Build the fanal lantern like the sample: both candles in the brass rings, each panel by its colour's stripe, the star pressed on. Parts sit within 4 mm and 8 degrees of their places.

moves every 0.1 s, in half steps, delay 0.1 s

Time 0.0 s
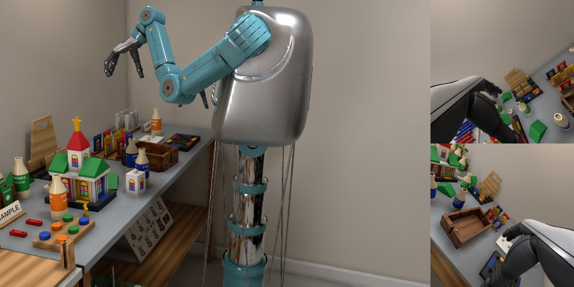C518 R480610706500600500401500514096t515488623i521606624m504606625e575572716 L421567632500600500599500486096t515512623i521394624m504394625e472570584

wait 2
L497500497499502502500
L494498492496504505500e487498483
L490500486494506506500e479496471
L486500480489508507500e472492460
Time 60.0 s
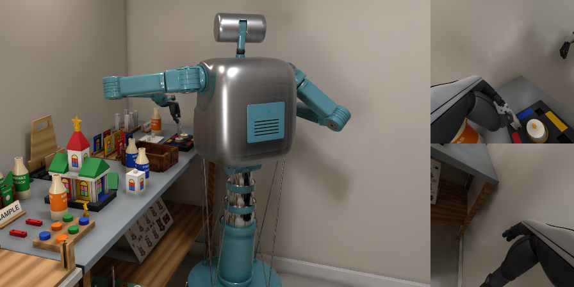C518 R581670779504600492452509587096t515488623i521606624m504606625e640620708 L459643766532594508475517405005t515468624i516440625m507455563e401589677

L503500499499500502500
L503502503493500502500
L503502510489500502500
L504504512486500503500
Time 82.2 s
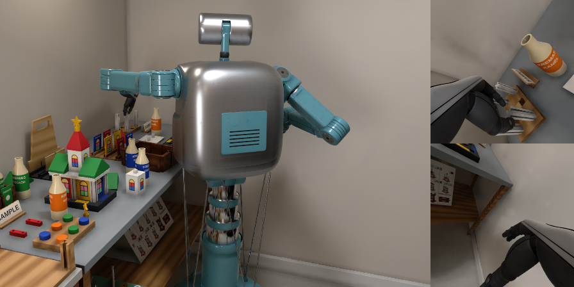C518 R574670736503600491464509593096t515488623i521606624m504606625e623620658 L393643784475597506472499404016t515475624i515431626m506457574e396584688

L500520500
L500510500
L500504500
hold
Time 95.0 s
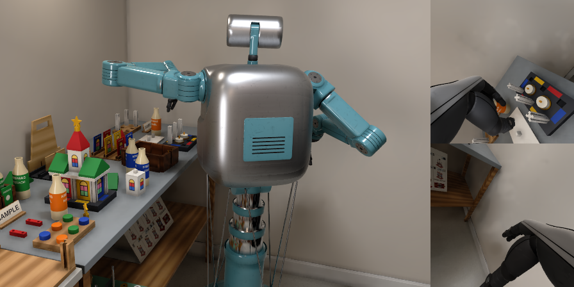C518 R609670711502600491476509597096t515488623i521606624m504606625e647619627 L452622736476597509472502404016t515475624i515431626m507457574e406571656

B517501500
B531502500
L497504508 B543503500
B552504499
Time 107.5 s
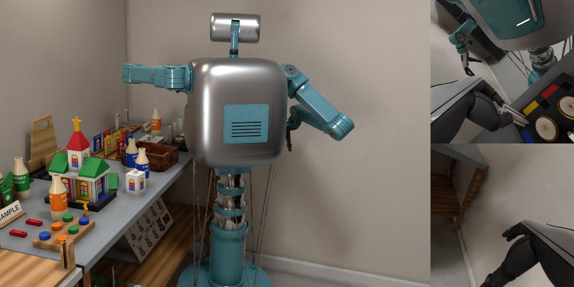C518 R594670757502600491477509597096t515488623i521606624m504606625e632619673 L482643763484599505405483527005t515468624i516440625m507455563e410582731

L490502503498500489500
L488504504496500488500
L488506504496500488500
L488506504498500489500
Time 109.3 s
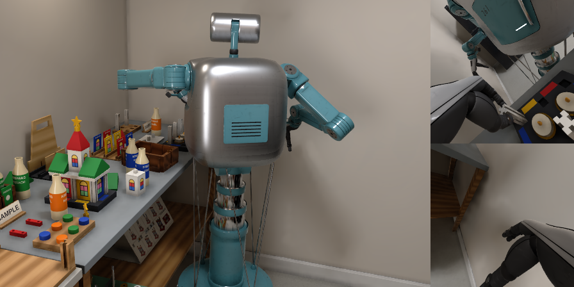C518 R594670757502600491477509597096t515488623i521606624m504606625e632619673 L478645765501600501404501527008t515470624i515438625m507455563e405589725

Li500494500m500499504
Lt501504500m500501504
Lm500502508
Lm499501507
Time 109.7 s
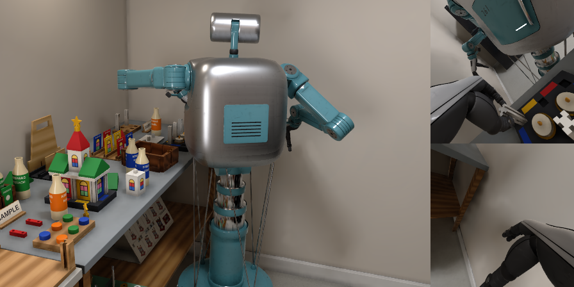C518 R594670757502600491477509597096t515488623i521606624m504606625e632619673 L478645765501600501404501527016t515475624i516432625m507456567e405589725

Lm499500506
Lm500500502
Lm500500502
L500498500
L500490500
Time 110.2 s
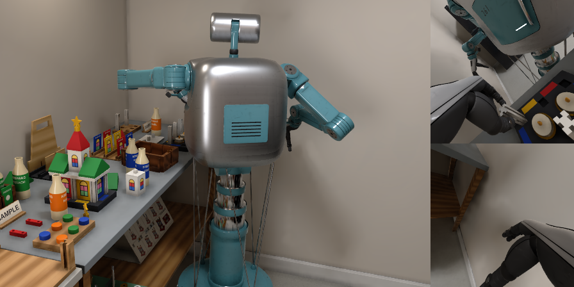C518 R594670757502600491477509597096t515488623i521606624m504606625e632619673 L478645765501600501404501527016t515475624i516432625m506457573e405589725

L497476501e497482501
L492454504500496500500e491470497
L482432508500490500500
L464424517503480499500
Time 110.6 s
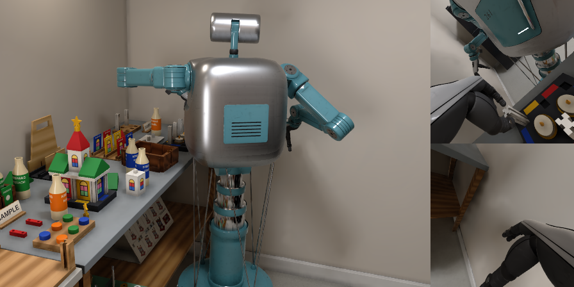C518 R594670757502600491477509597096t515488623i521606624m504606625e632620673 L478640765501600501404501526016t515475624i516432625m506457574e404585725

L444426525504472499500
L430442530504466499500
L423462536506464500500
L423478536506464500500e476484460
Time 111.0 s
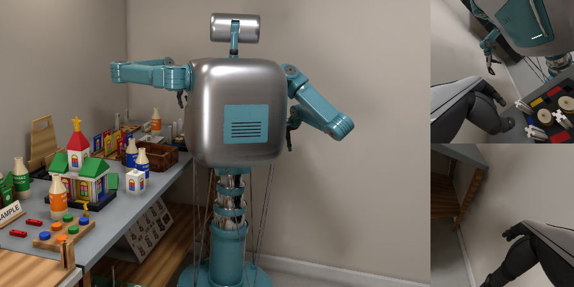C518 R594670756502600491477509597096t515488623i521606624m504606625e632620673 L467625770502600504400501508016t515475624i516432625m506457574e398579718

L426488535506466502500e479486463
L426496533506464502500
L429500532506464502500
L430500530506464502500
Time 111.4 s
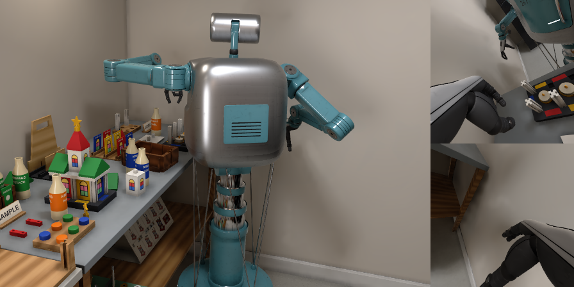C518 R594670756502600491477509597096t515488623i521606624m504606625e632620673 L451622778499600508402501481016t515475624i516432625m506457574e394577710

L430500528506464502500
L432500524505464504500
L431500522505464504500
L429500519507464505500
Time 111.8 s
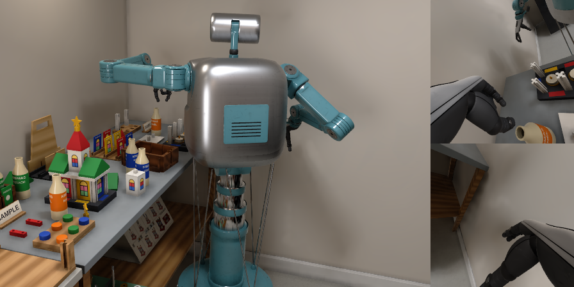C518 R594670757502600491477509597096t515488623i521606624m504606625e632620673 L434622785495599511412501453016t515475624i516432625m506457574e391576703

L430500517507464505500e492492476
L427502514505464504500e493490478
L425500513505464504500
L425500509504464506500
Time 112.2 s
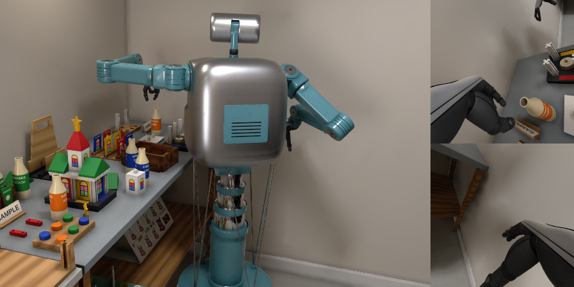C518 R594670757502600491477509597096t515488623i521606624m504606625e632619673 L418622788489598513427501431016t515475624i516432625m506457574e389575697

L422500504502464505500
L417502500502466505500
L414504497504466506500
L410514495504464508500
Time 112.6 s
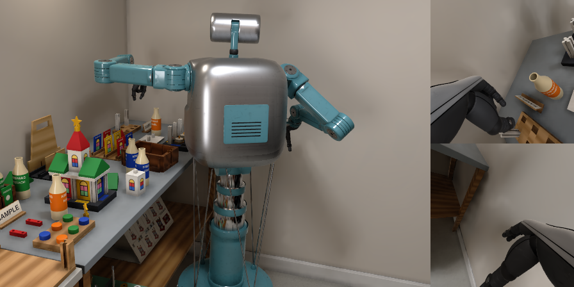C518 R594670757502600491477509597096t515488623i521606624m504606625e632620673 L400622789482598511448500415016t515475624i516432625m506457574e388575693

L408526495502464507500
L424542494501472504500
L444552495501480503500
L467554497501488503500e500506500
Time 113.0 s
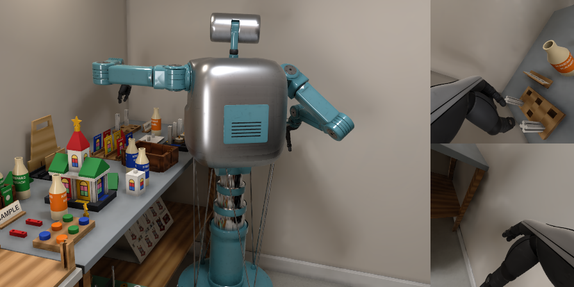C518 R594670757502600491477509597096t515488623i521606624m504606625e632620673 L383629788476597508468500405016t515475624i516432625m506457574e387578691

L483546500
L493530502
L498520499
L501510498
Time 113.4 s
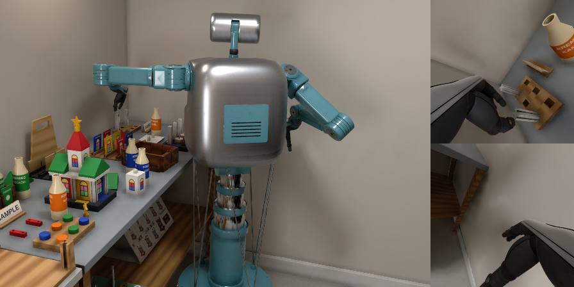C518 R594670757502600491477509597096t515488623i521606624m504606625e632620673 L379637788475597507472500404016t515475624i516432625m506457574e387579691

hold
hold
L500510500
L500522500500502500500
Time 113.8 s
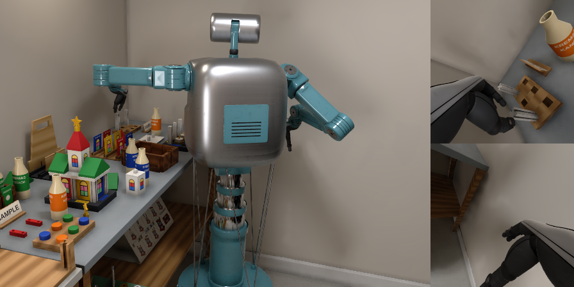C518 R594670757502600491477509597096t515488623i521606624m504606625e632620673 L379638788475597508472500404016t515475624i516432625m506457574e387579691

L500530500
L500532500500502500500
L501528498
L499520497
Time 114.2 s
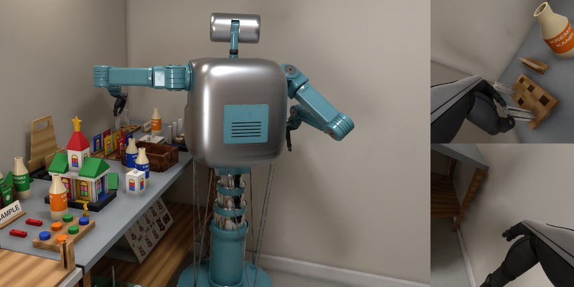C518 R594670757502600491477509597096t515488623i521606624m504606625e632620673 L379645787475597508470500404016t515475624i516432625m506457574e388581692

L498508499
hold
hold
L500500500t500495500i500505500
hold
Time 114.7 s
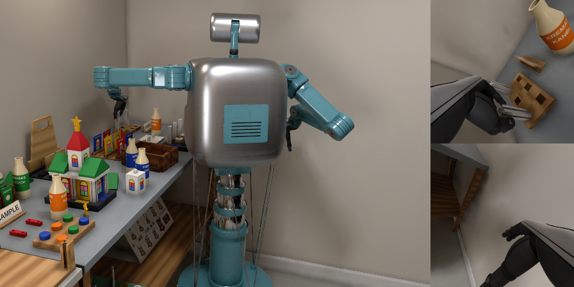C518 R594670757502600491477509597096t515488623i521606624m504606625e632620673 L379646787475597508470500405016t515475624i516432625m506457574e388582692

Lt500495500i500505500
Lt500496500i500505500
Lt500496500i500505500
Lt499496500i500505500
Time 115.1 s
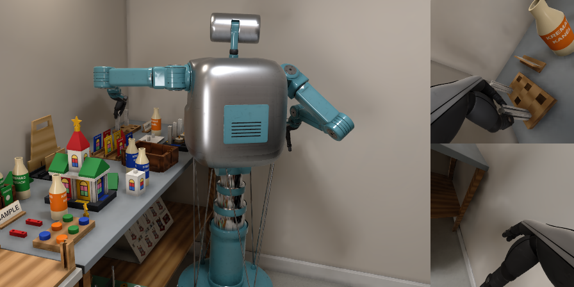C518 R594670757502600491477509597096t515488623i521606624m504606625e632620673 L379646787475597508470500405008t516470624i516437626m506457574e388582692

Lt500499499i500502499
Lt501495498i501506498m500500498
Lt501493497i501508497m500500497
Lt501492498i501507498
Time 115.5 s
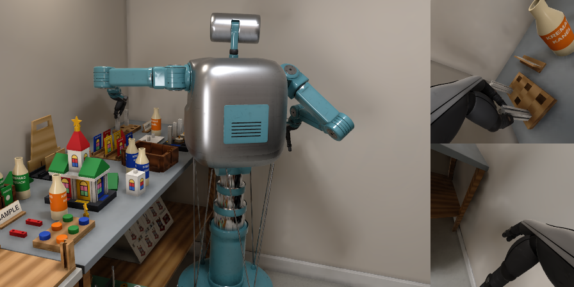C518 R594670757502600491477509597096t515488623i521606624m504606625e632620673 L379646787475597508470500405006t515469624i516440625m506456574e388582692

L500498500i501507498m500500497
L500492500m500500497
L500484500m500500497
L500476500m500500497
